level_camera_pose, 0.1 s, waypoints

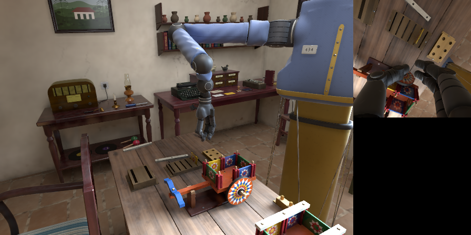R 125 459 960, 1 100 0, 65 0 76, 11, tips 0 -18 177, 15 16 178, -15 16 178. Base. Camera 676, -1 34 94, 100 4 0
R531615490501600500565500576011t500500500i500500500m500500500 B500500500

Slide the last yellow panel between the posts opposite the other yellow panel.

R528616494500600500572500569011t500501500
